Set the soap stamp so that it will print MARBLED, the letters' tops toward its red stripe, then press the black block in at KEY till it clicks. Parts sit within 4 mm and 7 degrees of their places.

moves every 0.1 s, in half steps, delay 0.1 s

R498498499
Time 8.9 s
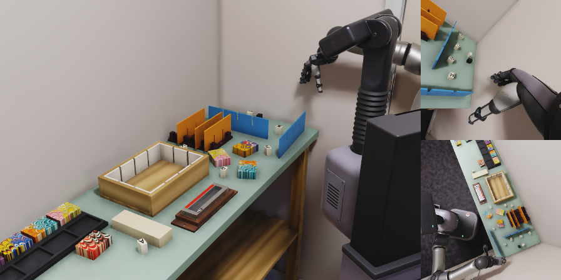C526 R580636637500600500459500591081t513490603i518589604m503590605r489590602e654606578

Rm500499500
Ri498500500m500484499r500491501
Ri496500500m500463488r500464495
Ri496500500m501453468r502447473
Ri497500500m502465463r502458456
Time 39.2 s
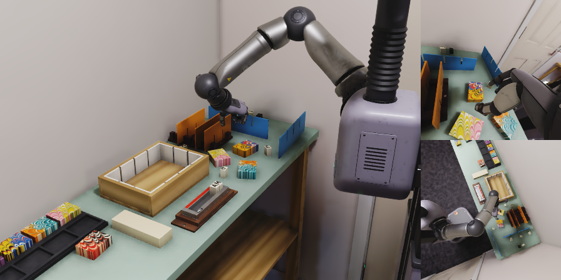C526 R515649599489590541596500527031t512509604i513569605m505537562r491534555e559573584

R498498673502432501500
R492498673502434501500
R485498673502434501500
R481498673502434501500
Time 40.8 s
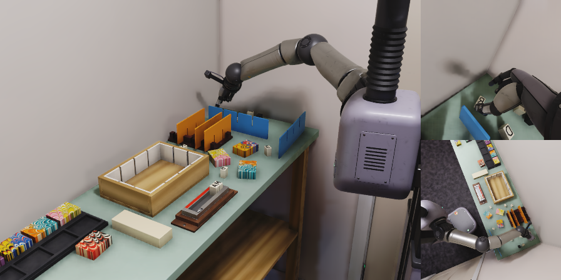C526 R506666672459590513531500595031t512509604i513569605m505537562r491534555e572597602

R501502498
hold
hold
hold
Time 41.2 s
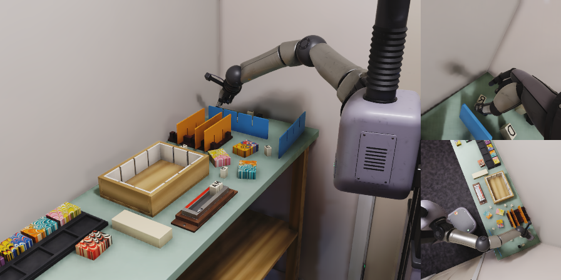C526 R506667672458590513531500595031t512509604i513569605m505537562r491534555e572597602

R501508496t500504500i500495500
R499518494t500505500
R499530494t500505500i500495500
R499534494t500504500i500495500
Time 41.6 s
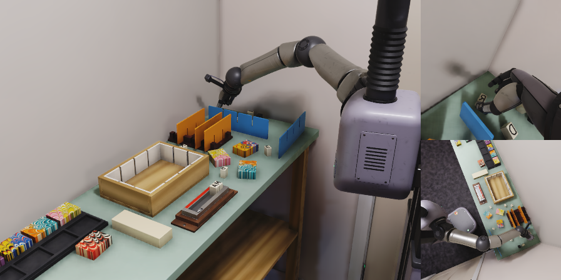C526 R506669672458590513531500595026t512513604i513565605m505537562r491534555e572598601

R499532494t500504500
R499522494t500504500i500496500
R499512494t500504500i500496500
R501504496t500504500i500496500
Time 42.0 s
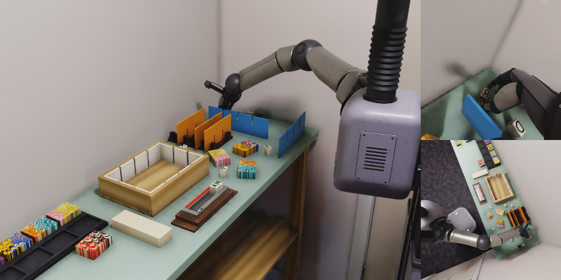C526 R505674671458590513531500595019t513517604i513560605m505537562r491534555e570600601

Rt500504500i500496500
Rt500504500i500496500
R501496498t500504500i500496500
R501488498t500505500i500496500
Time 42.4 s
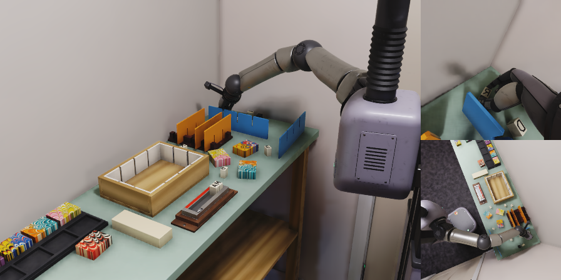C526 R505675671458590513531500595012t513522605i513556605m505537562r491534555e569600601

R501464498t500500499i500499500
R501434496t500504499i500496499
R499396487500496500500t501508498i501492498m500500498r500500498
R499374470500492500500t501511497i502490497m500500497
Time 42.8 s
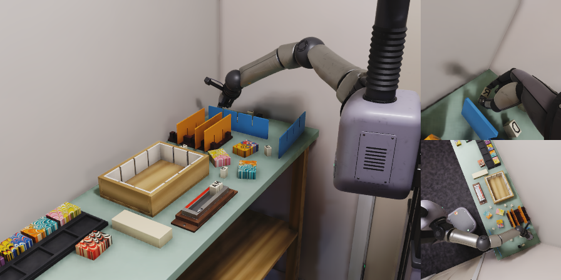C526 R505669671458590514531500595010t513523604i513554605m505537562r491534555e571598601

R497376434500482500500r500500497
R496396394500472500500t501511497i502489497m500500497
R495428362500462500500i501489497r500500498
R493456343500456500500m500500497r500500498
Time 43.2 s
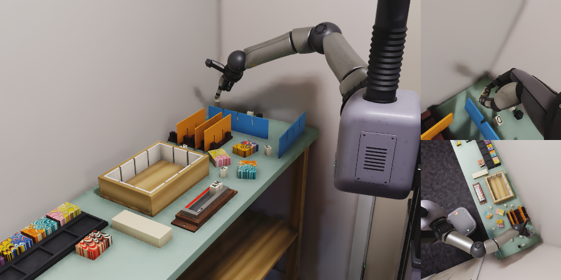C526 R505651661457590509521500598009t513524604i514554605m505537558r491534552e581588602

R492476332500454500500r500500498
R491490329500452500500
R491496327500452500500m500500498r500501498
R491498327500452500500
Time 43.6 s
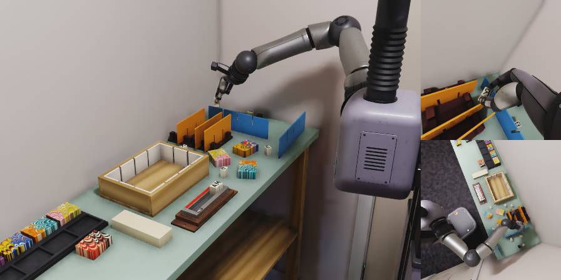C526 R503647635456590499497499600009t513524604i513554605m505537556r491534550e593583601

R489498328498452499500
R489500328498452499500m500501498r500501498e508490496
R489500328498452499500e496488495
R489500328497452500500
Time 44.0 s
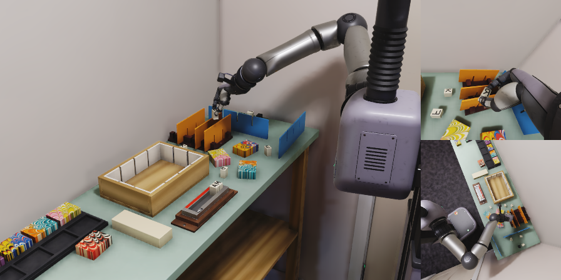C526 R502647608458590488471499596009t513524604i513554605m505537553r491535548e597582600

R489498328499452502500
R489498328500452500500
R489500328500454500500
R491500329498454499500
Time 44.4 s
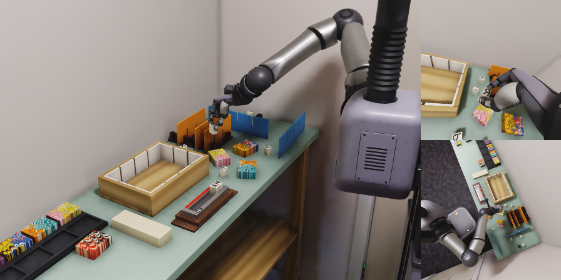C526 R500647581462590478448499585009t513524604i513554605m505538553r491535547e594578599

R489502328498452499500e428470471
R491506329498452499500
R490518331500452500500
R490532341497456500500
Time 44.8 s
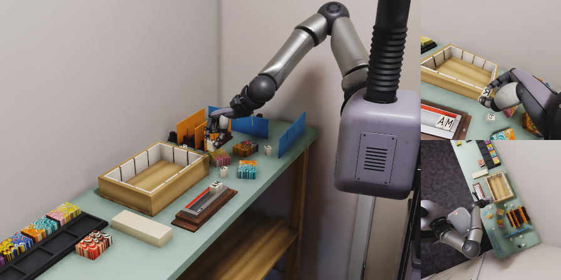C526 R499647555470590469428500570009t513524604i513554605m505538553r491535547e582572594

R492554369497464500500
R495570406497474500500
R497576446
R499572474
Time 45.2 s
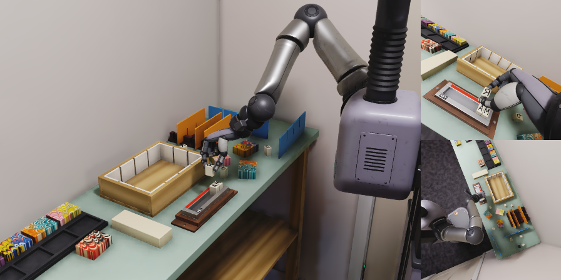C526 R498655535476590464416500555009t513524604i513554605m505538553r491535547e566573588

R500556490
R501536496
R501520498
hold
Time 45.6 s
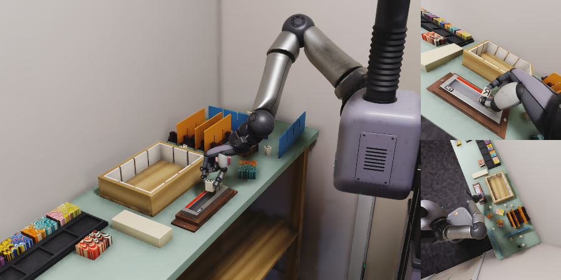C526 R497664533476590463415500553009t513524604i513554605m505538553r491535547e559579587

hold
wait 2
R502502501503500502500
R503508502507502505500
R504514501
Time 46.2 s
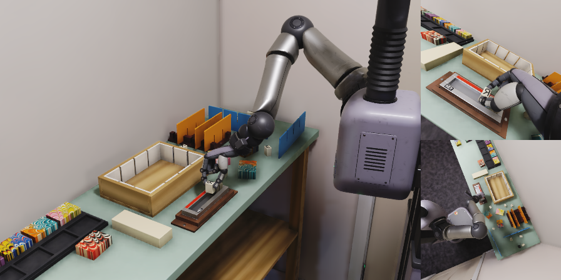C526 R497665533476590463415500553009t513524604i513554605m505538553r491535547e558580588

R503520500
R501522498
R500522500
R502518501e494518505
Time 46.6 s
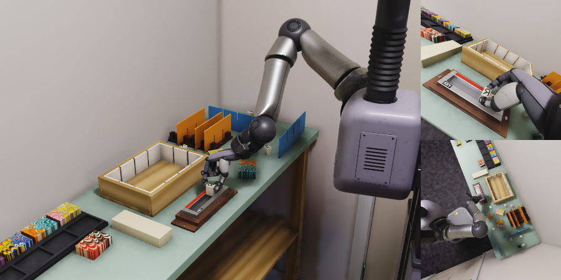C526 R498668533474590465416497554009t513524604i513554605m505538553r491535547e556582587

R503512502e498514506
Re501510506
hold
hold
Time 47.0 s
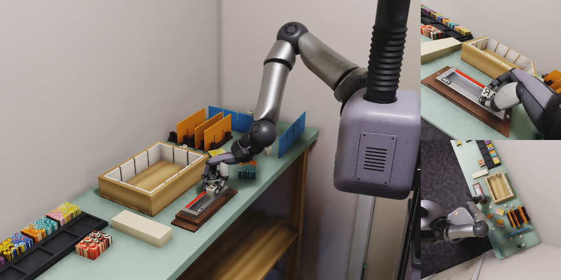C526 R498670534474590465416497554009t513524604i513554605m505538553r491535547e555585588

hold
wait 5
Rt500510498r500501500
Rt500505499i500495498
R500502497t500499500i500501500r500499500
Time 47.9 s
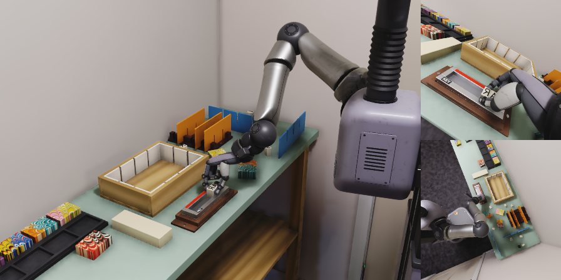C526 R498670534474590465416497554009t513524604i513554605m505538553r491536547e556585588

Rt500498500i500502500r500499500
Rt500497500i501502500
R501496498i500502500
R501486498t499497500
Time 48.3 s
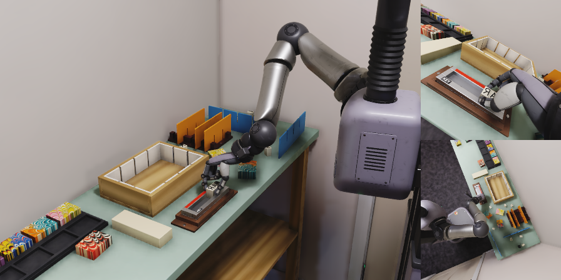C526 R498670534474590465416497554012t514523604i513556605m505538553r491535547e555585588

R501462498t499497500
R499436502t499499500i500501500m500499503r500499503
R498418523i500501500m500499506r500499504
R499416553503500500500m500499506r500499505e590448522
